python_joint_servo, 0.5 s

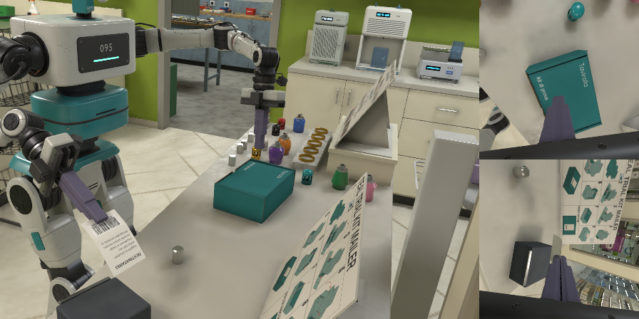R joints -11 54 15 126 -150 58 -57, 528 -433 983, 86 -11 -49, 48 -6 87, 0. L joints 99 37 -100 79 102 -75 -59, 573 181 957, 10 -18 -98, 98 -15 13, 0. Torso joints 366. Base. Camera 1066 -954 1415, -41 83 -38, 88 47 8
right.servo_j([-0.185, 0.936, 0.258, 2.200, -2.617, 1.014, -0.999])
right.gripper.move(0.000)
left.servo_j([1.721, 0.638, -1.747, 1.370, 1.776, -1.315, -1.023])
left.gripper.move(0.000)
torso.move(0.366)
base.move(0.000, 0.000, 0.000)

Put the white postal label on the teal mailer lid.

right.servo_j([0.337, 0.809, -0.238, 2.118, -2.699, 1.208, -0.987])
left.servo_j([1.713, 0.666, -1.764, 1.396, 1.689, -1.229, -0.961])
